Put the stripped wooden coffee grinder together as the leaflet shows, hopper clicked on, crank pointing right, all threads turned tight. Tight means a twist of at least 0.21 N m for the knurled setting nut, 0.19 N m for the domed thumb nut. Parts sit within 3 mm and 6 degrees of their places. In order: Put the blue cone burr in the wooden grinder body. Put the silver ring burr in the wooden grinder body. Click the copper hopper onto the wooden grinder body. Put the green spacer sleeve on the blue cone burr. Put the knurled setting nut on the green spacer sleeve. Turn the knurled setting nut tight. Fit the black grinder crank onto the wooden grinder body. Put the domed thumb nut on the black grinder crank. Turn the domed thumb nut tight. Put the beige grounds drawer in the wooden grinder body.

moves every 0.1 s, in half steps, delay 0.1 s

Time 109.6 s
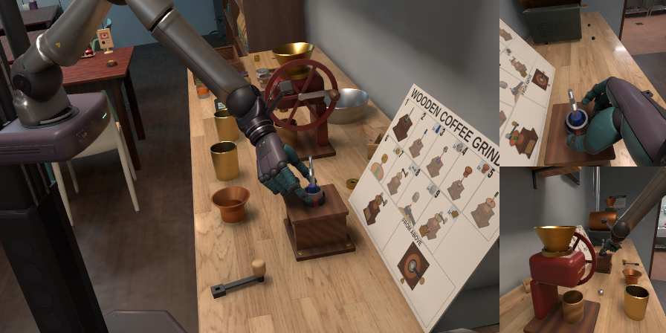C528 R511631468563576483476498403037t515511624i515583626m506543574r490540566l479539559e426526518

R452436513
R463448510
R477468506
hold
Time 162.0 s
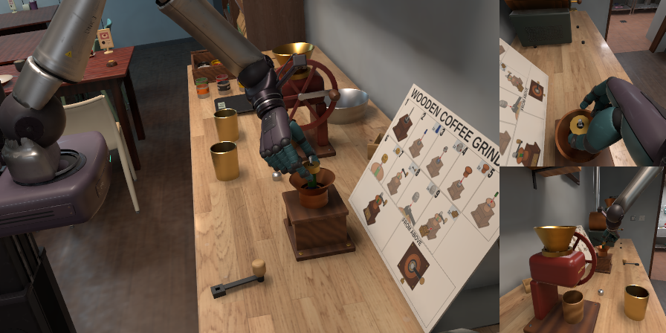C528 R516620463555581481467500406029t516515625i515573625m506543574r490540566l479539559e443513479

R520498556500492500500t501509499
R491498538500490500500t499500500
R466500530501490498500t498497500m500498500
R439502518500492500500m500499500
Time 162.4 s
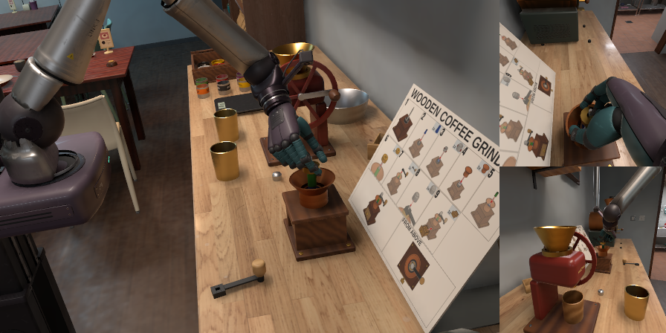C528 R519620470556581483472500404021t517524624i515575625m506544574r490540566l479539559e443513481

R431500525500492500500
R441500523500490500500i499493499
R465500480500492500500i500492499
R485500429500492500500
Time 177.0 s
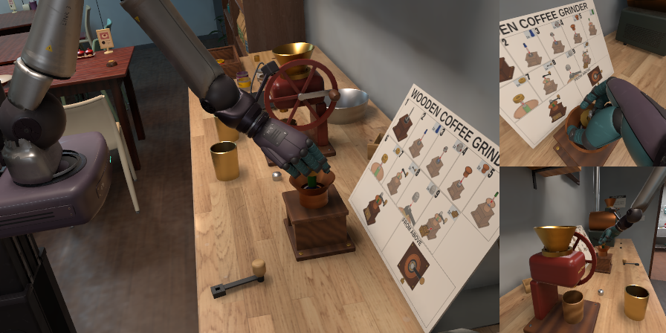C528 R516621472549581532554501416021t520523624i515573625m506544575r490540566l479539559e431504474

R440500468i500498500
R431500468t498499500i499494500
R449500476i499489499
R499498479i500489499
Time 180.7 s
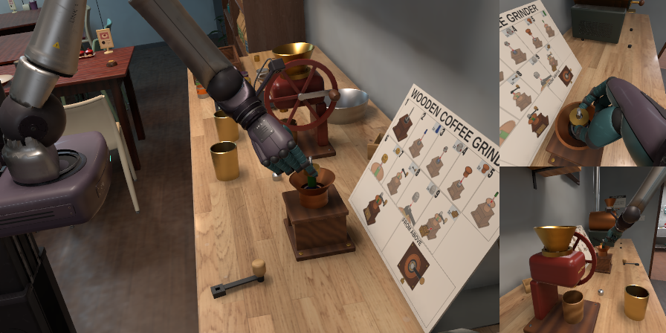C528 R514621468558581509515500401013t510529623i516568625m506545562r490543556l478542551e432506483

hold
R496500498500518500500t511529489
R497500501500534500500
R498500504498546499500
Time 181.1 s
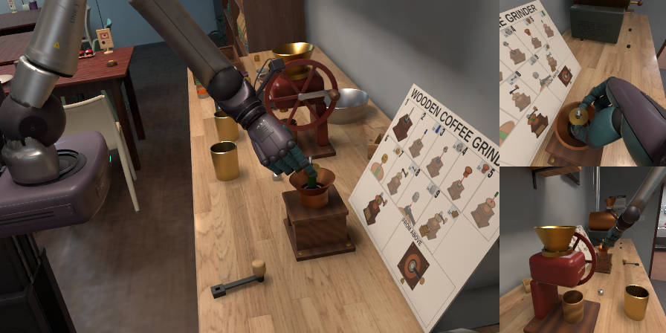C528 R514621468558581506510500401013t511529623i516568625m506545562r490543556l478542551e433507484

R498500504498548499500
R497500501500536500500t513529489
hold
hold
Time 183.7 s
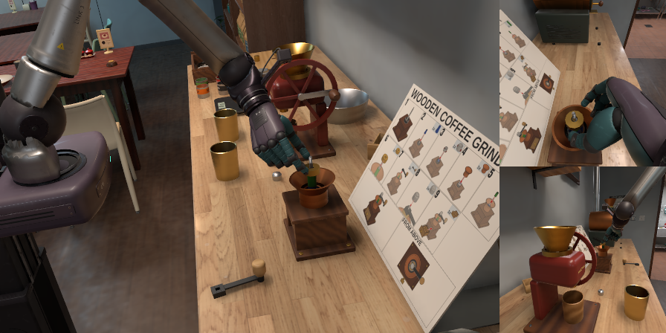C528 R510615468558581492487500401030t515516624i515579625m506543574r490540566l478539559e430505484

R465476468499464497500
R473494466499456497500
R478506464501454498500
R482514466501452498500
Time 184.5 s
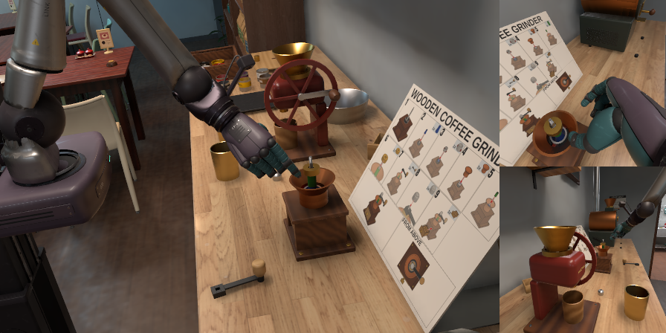C528 R503615459557579522537499407030t515516624i515578625m506543574r490540566l478539559e421499473

R487522468503450499500
R489522469503450499500
R491520470504450497500
R491520470502450496500
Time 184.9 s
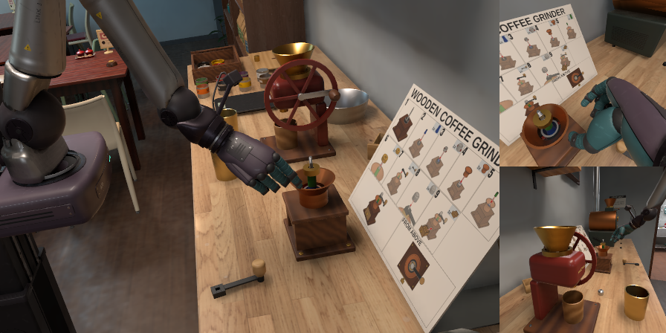C528 R502619454548579538561500421030t515516624i515578625m506543574r490540566l478539559e424500459

R491520470502450496500
R492520471502450496500
R492520471504450497500
R492520471504450497500
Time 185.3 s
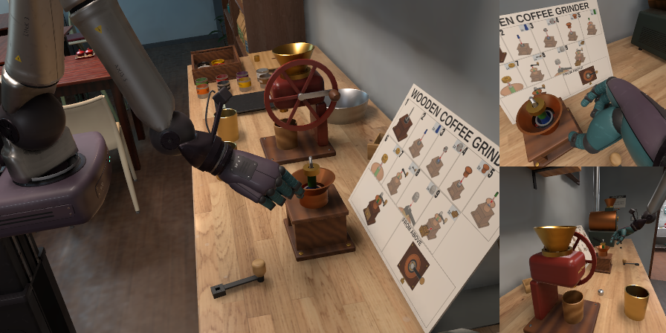C528 R500623450537578551581500441030t515516624i515578625m506543574r490540566l478539559e425503442

R492520471504450497500
R492520471501450498500
R492522471501450498500
R492522471501450498500
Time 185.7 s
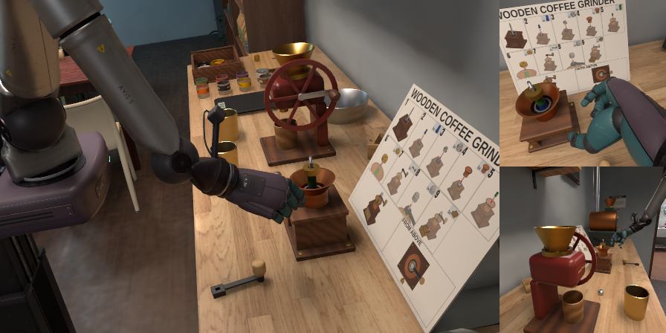C528 R499626445522577560594500466030t515516624i515578625m506543574r490540566l478539559e424510427

R492522471503450499500
R492522473503450499500
R492522473502450501500
R491522475502450501500
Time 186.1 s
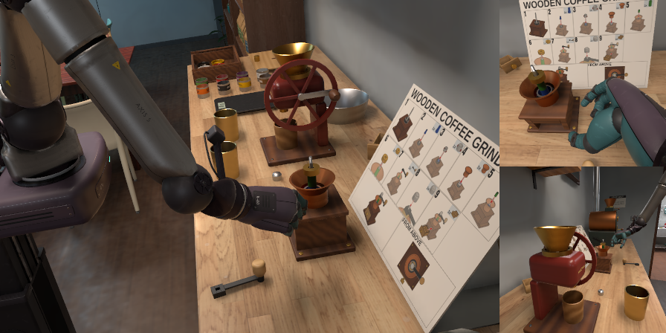C528 R497630440504576565600500494030t515516624i515578625m506543574r490540566l478539559e427516420

R491522475502450501500
R491522475502450501500
R492522473502450501500
R492522476502452501500
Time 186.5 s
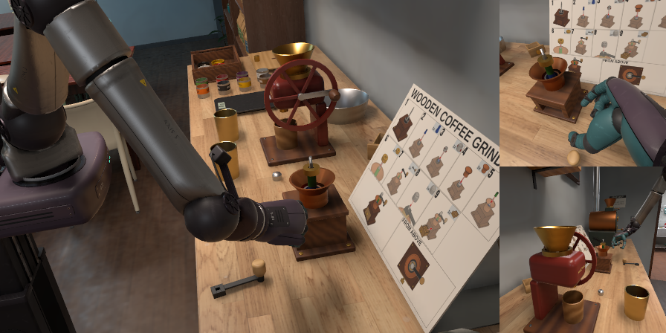C528 R496634436485575564597500523030t515516624i515578625m506543574r490540566l478539559e434524417

R494522477502452501500
R492522476502452501500
R493520478504452502500
R493520478504454502500
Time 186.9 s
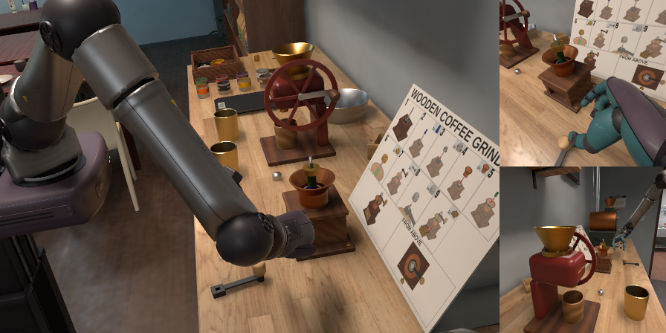C528 R494638432467574559587500549030t515516624i515578625m506543574r490540566l478539559e442533415

R494518481502458501500e532554490
R494514486502466501500
R496508491500478500500
R497504496500488500500
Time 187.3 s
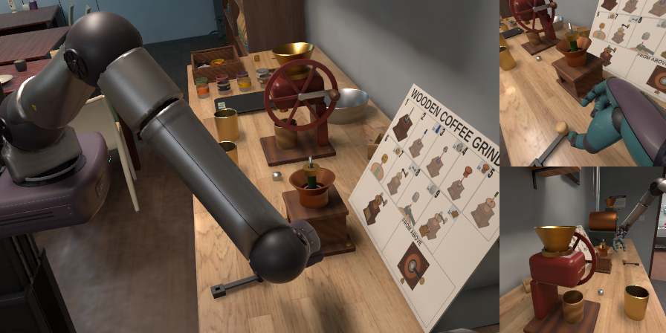C528 R493640428455573551575500566030t515516624i515578625m506543574r490540566l478539559e446541413

hold
hold
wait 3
R498498504
R497498505
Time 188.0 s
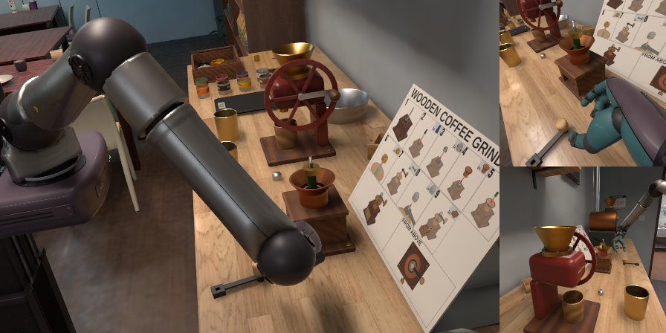C528 R493641428454573550574500567030t515516624i515578625m506543574r490540566l478539559e447542413

hold
hold
hold
hold
R485518515500502500500
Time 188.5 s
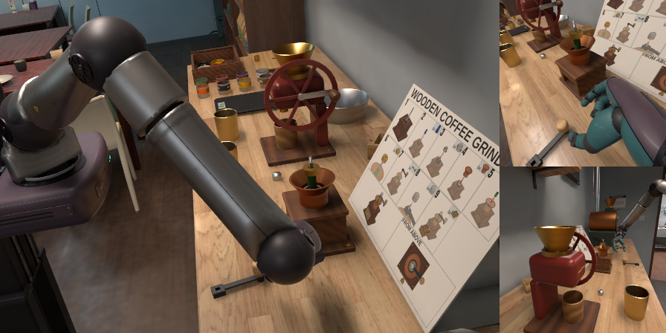C528 R493641428454573550574500567030t515516624i515578625m506543574r490540566l478539559e447541414

R472538528
R463550537
R462552539500502500500
R465548536e499512493
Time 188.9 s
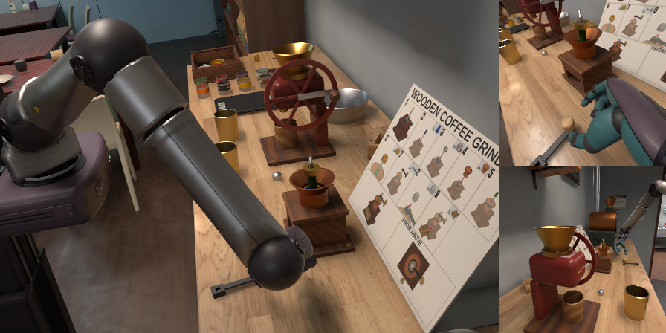C528 R488648433454573551575500567030t515516624i515578625m506543574r490540566l478539559e447542413

R470542532
R480528521
hold
hold
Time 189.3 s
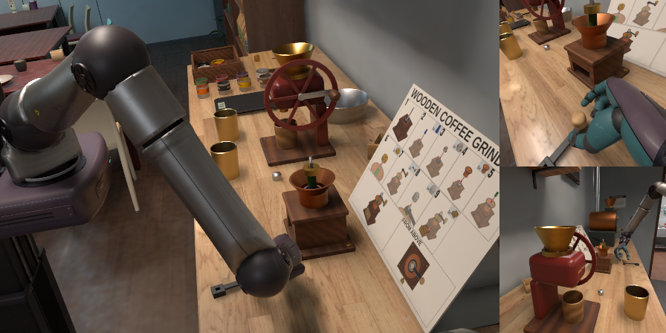C528 R485654437454573551575500566030t515516624i515578625m506543574r490540566l478539559e447544413

hold
R497498501
hold
Rt500505500i500495500
R498498499
R499500497t500505500i500495500
Rt500504500i500495500
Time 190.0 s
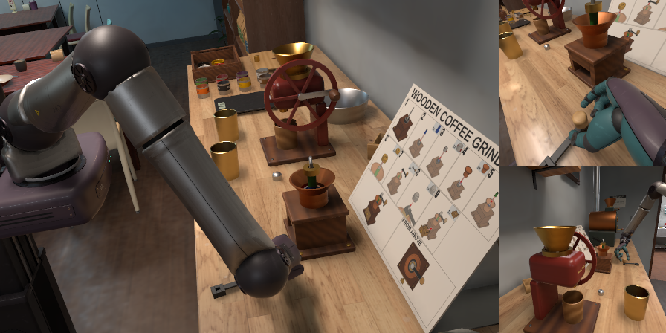C528 R485654437454573551575500566024t515520624i515574625m506543574r490540566l478539559e447544412

Rt500503500i500495500
Rt500503500i500494500
Rt500504500i500494500
Rt500504500i500494500
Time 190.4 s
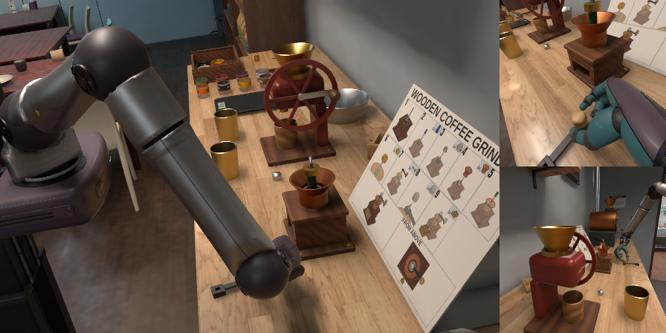C528 R485654437454573551575500566018t515523624i515568626m506543574r490540566l478539559e447545412

Rt500504500i500494500
Rt500504500i500494500
Rt500504500i500498500
Rt500503499i501495498
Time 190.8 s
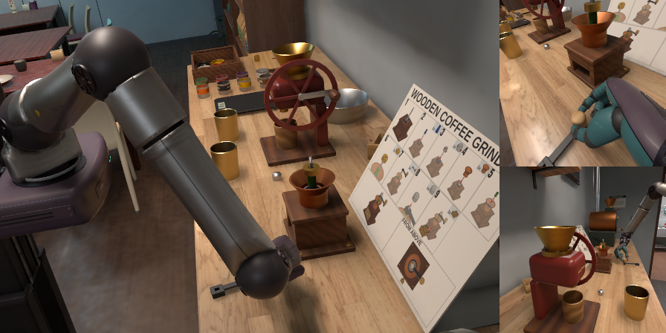C528 R485654437454573551575500566012t515527625i515563626m506543574r490540566l478539559e447545412

Rt500504499i501494498m500500498r500500497l501500498
Rt500505499i501492498m500500497
Ri501494499m500500497r500500497l501500497
Rm500500497r500501498
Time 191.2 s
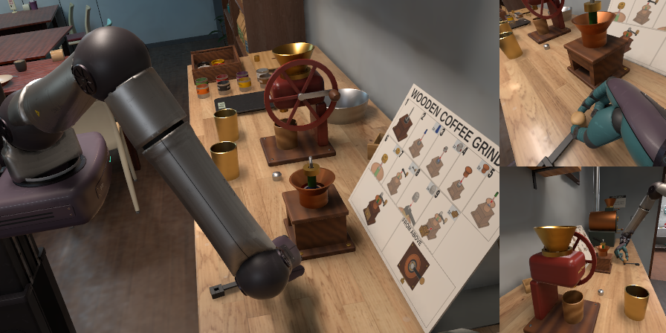C528 R485654437454573551575500566011t515526625i515562626m506543571r490540563l479539556e447545412

hold
Rt501507499m500500498r500501498l500501499
Rt501511497i501490497m500500498l500501499
Rt501516496i502485495m500500497r500501497l500501498
Ri502484495m500500497l500500498
Rt501516496m500500497r500501497l500501498
Rm500500497l500501498
Rr499501498l500501498
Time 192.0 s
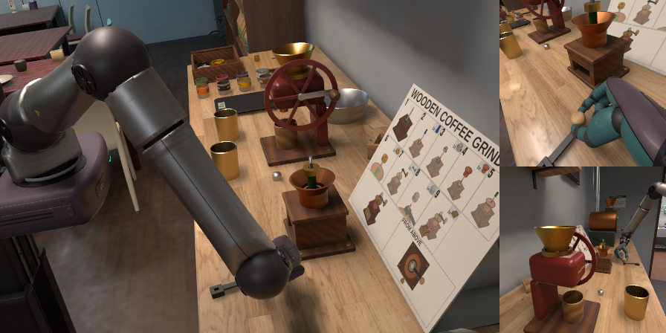C528 R485654437454573551575500566010t515528624i515562626m507544565r490542558l478541552e447545412

hold
Rm500501499r500501498
Rl501499501
hold
hold
Rl501499501
hold
Rl501499501
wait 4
R499472502500502500500
R503446504500508500500
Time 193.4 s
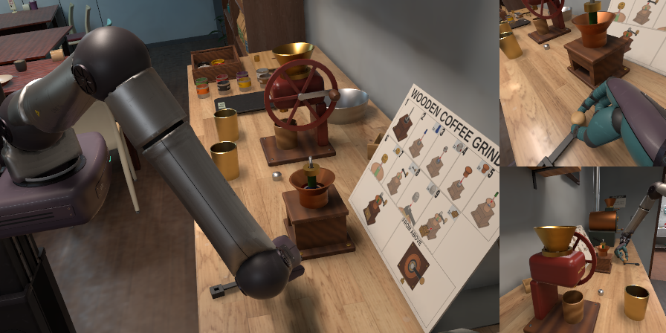C528 R485654437454573551575500566011t515528624i515562626m507545563r490543556l479539553e447544413

R507430504500520500500
R512432504500534500500e461436506
R516438504500542500500e455438504
R519442503500546500500
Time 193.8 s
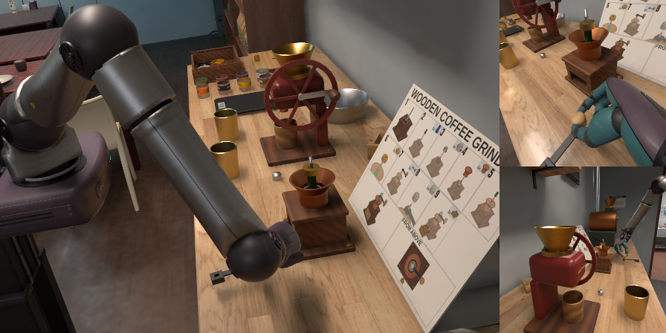C528 R487643438461573556583500556011t514528624i515562626m507545563r490543556l479539553e441534414

R520444506500546500500
R521446507500548500500
R523446508500548500500
R523446508500548500500
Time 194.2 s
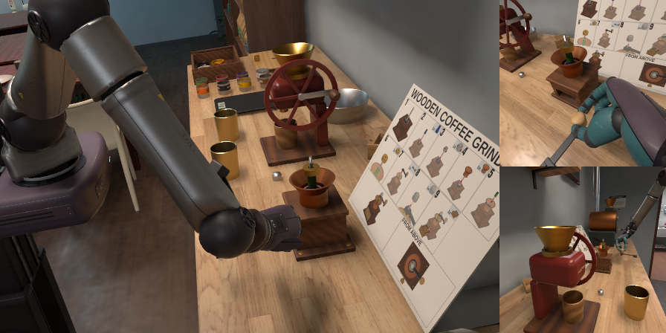C528 R491634439478573565595500532011t514528624i515562626m507545563r490543556l479539553e435524417

R523446508500548500500
R524446510500546500500e454448528
R524446510500546500500
R522448509500548500500
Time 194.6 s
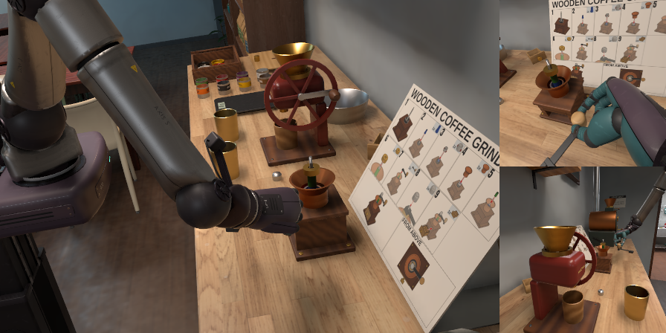C528 R496626440494573568600500508011t514528624i515562626m507545563r490543556l479539553e429517421

R522448509500548500500
R522448509500548500500
R524446510500546500500
R524446510500546500500
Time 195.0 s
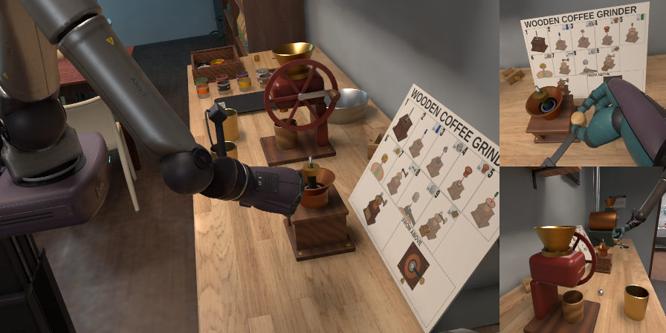C528 R502617441515573567597500477011t514528624i515562626m507545563r490543556l479539553e421507429

R524446510500546500500
R523448512500548500500
R523448512500548500500
R523448512500548500500
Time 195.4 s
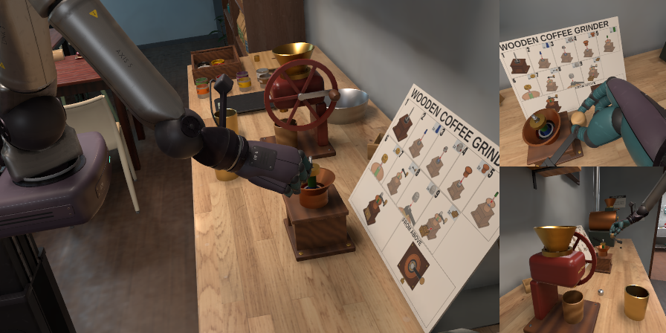C528 R507608443533573560588500452011t514528624i515562626m507545563r490543556l479539553e415500439

R526448511500548500500
R528452512500546500500
R527464514500544500500
R527478514500544500500
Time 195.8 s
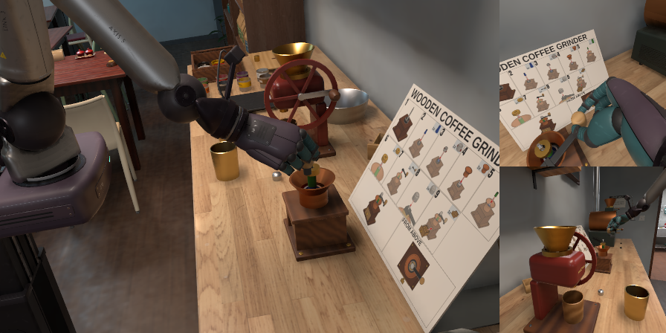C528 R512600444548573549572500430011t514528624i515562626m507545563r490543556l479539553e412496452

R520502513501538498500
R511524508501532498500
R504530502500524500500
R499520497500514500500
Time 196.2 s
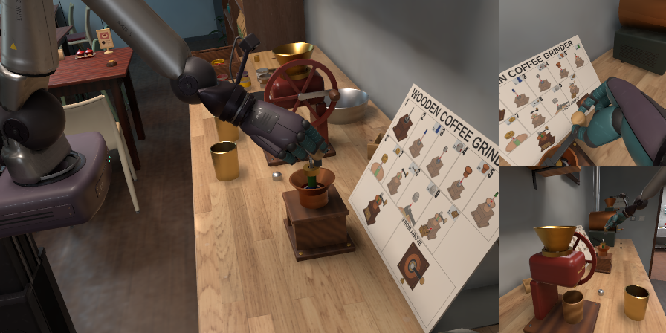C528 R516601446557573538556500417011t514528624i515562626m507545563r490543556l479539553e417497464

hold
hold
hold
R498500499
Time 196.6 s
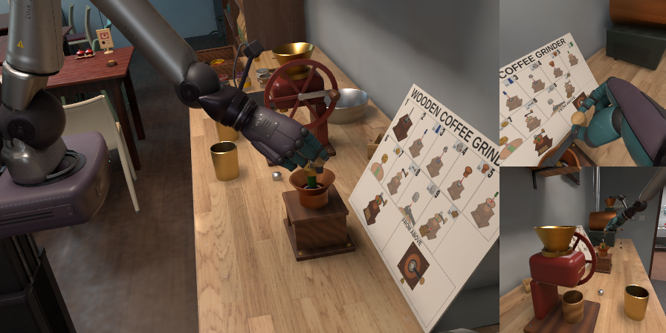C528 R516603446558573536552500415011t514528624i515562626m507545563r490543556l479539553e419497466

R498502499
R500506500500504500500
R499512502e513506505
R499516502500504500500e519506503
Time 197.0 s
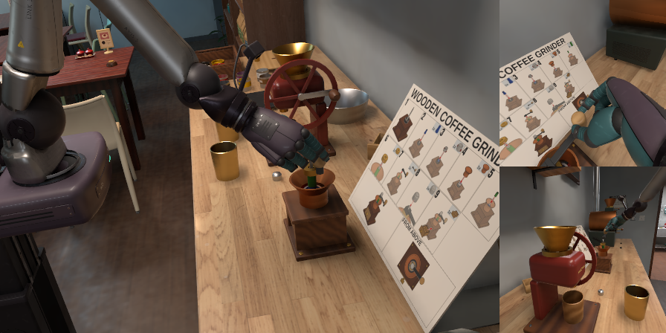C528 R516604446559573535551500414011t514528624i515562626m507545563r490543556l479539553e420498466

R498518499e517506498
Re513506498
hold
hold
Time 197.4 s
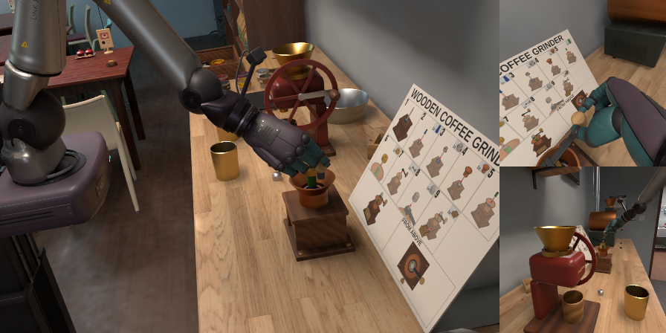C528 R517606446559573535550500414011t514528624i515562626m507545563r490543556l479539553e422499466

hold
hold
hold
R499498497
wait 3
R495500497
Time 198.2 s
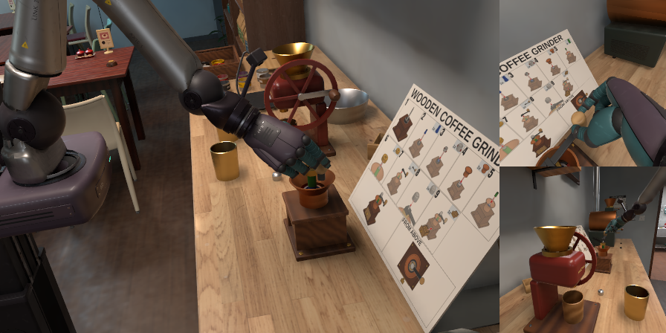C528 R517606446559573535550500414011t514528624i515562626m507545563r490543556l479539553e422499466

R495502497
R496506495
R498506495
R496506498
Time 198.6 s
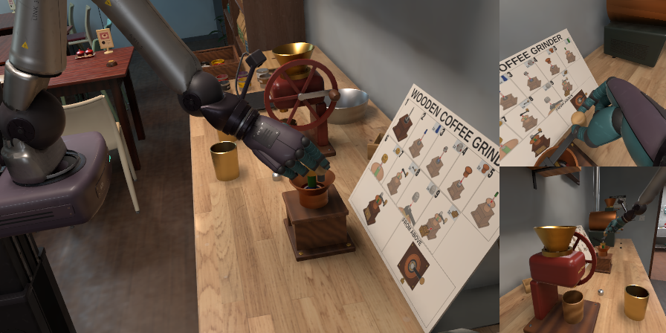C528 R516607446559573535550500414011t514528624i515562626m507545563r490543556l479539553e423499466

R495504502
R496504500
R499504497
R499504497
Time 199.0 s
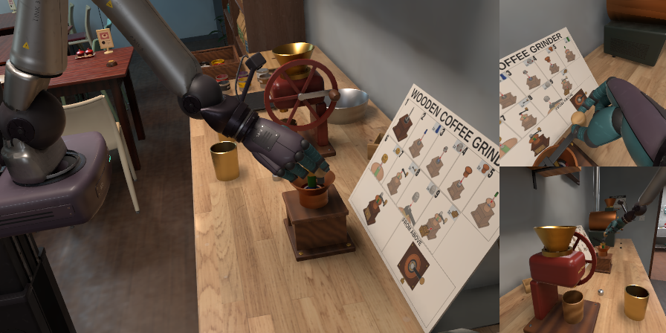C528 R516608446559573535550500414011t514528624i515562626m507545563r490543556l479539553e424499465

R496502500
R496502498
R499502497
R498504499
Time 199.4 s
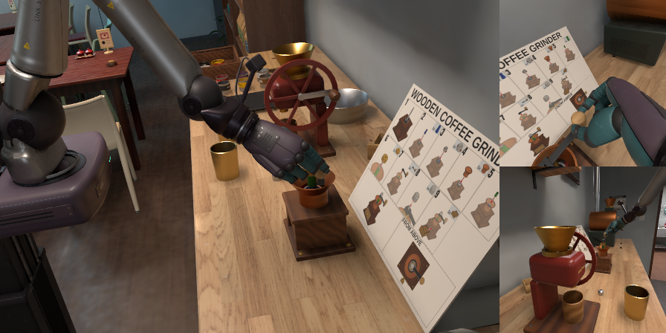C528 R516609446559573535550500414011t515528624i515562626m507545563r490543556l479539553e424500465

R496504500
R496504498
R500502496
R501502498
